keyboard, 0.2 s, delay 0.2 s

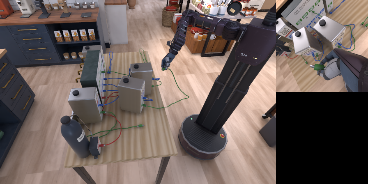R 178 620 830, -19 50 -84, -48 70 53, 3, tips 9 28 104, 14 50 105, 6 38 53, -9 36 47, -18 35 43. Base. Camera 1830, 0 71 70, 100 0 0

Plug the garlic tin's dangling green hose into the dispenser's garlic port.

> x3
